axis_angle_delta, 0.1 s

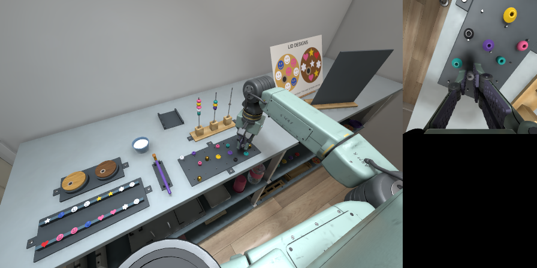R 536 -390 29, 0 0 -100, 88 47 0, 12. Base. Head -28 45. Camera 228 -38 524, 63 -33 -71, -46 -89 0

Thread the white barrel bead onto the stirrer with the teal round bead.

position: 1.3 0.3 3.8; gripper: 0.8
base: 0.0 0.0 0.0
